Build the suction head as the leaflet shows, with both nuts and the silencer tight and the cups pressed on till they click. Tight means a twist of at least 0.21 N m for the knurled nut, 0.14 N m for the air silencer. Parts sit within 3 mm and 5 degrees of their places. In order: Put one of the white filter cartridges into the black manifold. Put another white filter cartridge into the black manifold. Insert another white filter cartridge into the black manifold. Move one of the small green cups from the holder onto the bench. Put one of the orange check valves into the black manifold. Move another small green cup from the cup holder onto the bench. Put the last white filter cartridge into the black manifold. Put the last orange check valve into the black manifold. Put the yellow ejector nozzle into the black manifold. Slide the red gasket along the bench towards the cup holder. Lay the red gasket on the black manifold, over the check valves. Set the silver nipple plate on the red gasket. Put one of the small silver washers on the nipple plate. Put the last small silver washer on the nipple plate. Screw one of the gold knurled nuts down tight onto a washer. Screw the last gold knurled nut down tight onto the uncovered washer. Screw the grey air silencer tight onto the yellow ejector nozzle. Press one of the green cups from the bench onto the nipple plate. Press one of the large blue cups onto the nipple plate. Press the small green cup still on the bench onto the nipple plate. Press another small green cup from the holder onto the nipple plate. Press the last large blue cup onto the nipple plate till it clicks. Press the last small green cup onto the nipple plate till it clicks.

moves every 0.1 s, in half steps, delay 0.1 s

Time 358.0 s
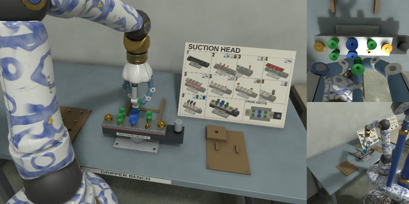C536 R488614410499600501577502436017t500483646i514509646m486508646e447520348

R519550491500510497500
R507534498500506497500
R501518498
Ri485489491m515492492
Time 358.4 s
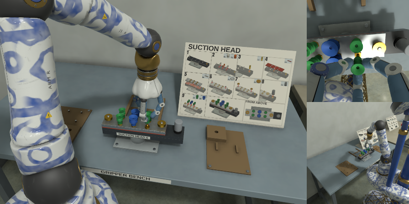C536 R494625407499600500571501430017t500483646i514509646m486508646e445522356

hold
hold
hold
R502500501503500500500
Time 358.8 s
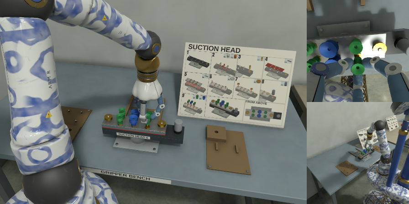C536 R494626407500600500571500430017t500483646i515508646m486508646e445522357

R500502503
R500506500
R500508500
R500508500
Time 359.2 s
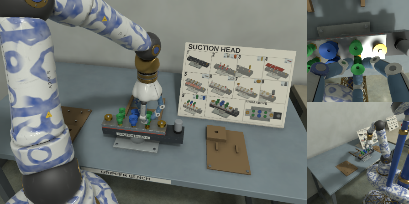C536 R494627408500600502571501430017t500483646i515508646m486508646e445522357

R500508500
R500510500
R500510500
R500508500
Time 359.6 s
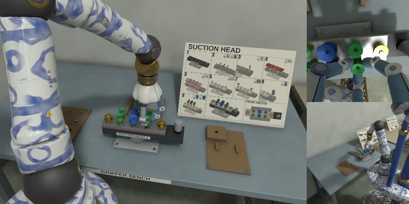C536 R494629408500600501571501430017t500483646i515508646m486508646e445523358

R500506500
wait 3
R500500500
hold
hold
